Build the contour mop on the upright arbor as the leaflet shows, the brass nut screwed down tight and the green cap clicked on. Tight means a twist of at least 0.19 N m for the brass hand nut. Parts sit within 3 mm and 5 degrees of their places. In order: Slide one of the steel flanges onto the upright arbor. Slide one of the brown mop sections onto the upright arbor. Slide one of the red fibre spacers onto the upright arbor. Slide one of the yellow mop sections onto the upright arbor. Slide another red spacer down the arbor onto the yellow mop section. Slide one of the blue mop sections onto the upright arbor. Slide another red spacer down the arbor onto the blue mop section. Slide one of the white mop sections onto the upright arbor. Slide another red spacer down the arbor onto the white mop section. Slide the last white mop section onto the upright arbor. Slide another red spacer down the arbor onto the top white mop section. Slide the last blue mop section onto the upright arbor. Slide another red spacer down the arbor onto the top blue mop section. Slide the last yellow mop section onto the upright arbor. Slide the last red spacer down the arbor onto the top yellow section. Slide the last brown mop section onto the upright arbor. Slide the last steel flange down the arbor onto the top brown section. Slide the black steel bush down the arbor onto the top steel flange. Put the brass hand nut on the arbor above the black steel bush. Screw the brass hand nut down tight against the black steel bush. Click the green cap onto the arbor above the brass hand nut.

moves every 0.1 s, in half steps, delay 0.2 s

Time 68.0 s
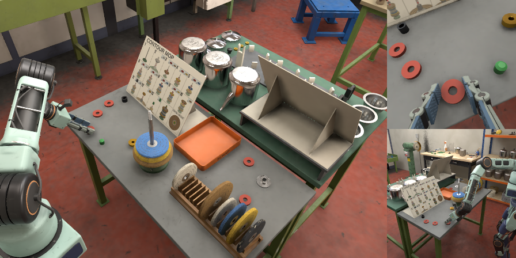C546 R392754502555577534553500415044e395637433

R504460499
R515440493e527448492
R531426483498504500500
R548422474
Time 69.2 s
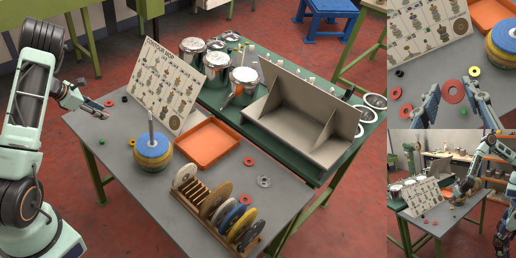C546 R418716487556577531548501412044e415600419

R566432464498506500500
R568432463500506500500
R568434463500506498500
R568434461498506498500e519452435
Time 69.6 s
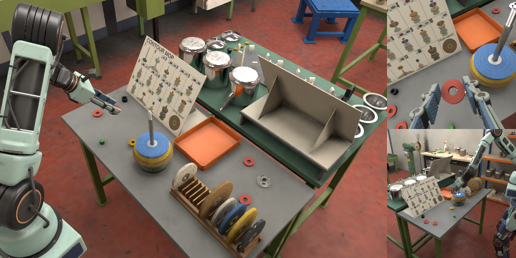C546 R431703480557577529546500411044e421586407

R568434461498506498500e517456433
R571438461500506498500
R573444460500506500500
R577458457
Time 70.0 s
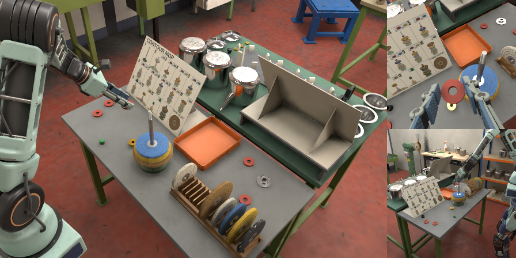C546 R447686471559577527542500409044e425575392

R573474458500504500500
R556490466
R536502478500504498500
R518506490
